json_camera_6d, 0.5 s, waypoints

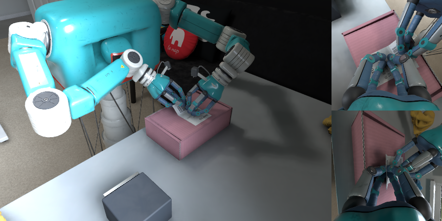R 53 -26 851, 79 57 23, 0 37 -93, 1, tips 0 -7 123, 6 0 124, 0 7 123, -7 0 123. L 83 -2 821, -62 71 32, -70 -69 18, 8, tips 0 10 123, 11 0 123, 0 -11 123, -10 0 123. Camera 575, -2 -81 -59
{"right": {"position": [0.053, -0.026, 0.851], "rotation": [0.619, -0.732, -0.287, 0.003, 0.367, -0.930], "gripper": 0.001, "thumb": [0.000, -0.007, 0.123], "index": [0.006, 0.000, 0.124], "middle": [0.000, 0.007, 0.123], "ring": [-0.007, 0.000, 0.123]}, "left": {"position": [0.083, -0.002, 0.821], "rotation": [-0.352, 0.110, -0.930, -0.699, -0.691, 0.183], "gripper": 0.008, "thumb": [0.000, 0.010, 0.123], "index": [0.011, 0.000, 0.123], "middle": [0.000, -0.011, 0.123], "ring": [-0.010, 0.000, 0.123]}}

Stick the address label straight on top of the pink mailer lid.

{"right": {"position": [0.053, -0.024, 0.852], "rotation": [0.621, -0.729, -0.288, 0.002, 0.370, -0.929], "gripper": 0.000, "thumb": [0.000, 0.005, 0.116], "index": [-0.013, -0.002, 0.112], "middle": [0.001, -0.008, 0.114], "ring": [0.009, -0.001, 0.113]}, "left": {"position": [0.083, 0.001, 0.824], "rotation": [-0.352, 0.110, -0.930, -0.700, -0.691, 0.183], "gripper": 0.008, "thumb": [0.000, 0.011, 0.123], "index": [0.011, 0.000, 0.123], "middle": [0.000, -0.011, 0.123], "ring": [-0.011, 0.000, 0.123]}}
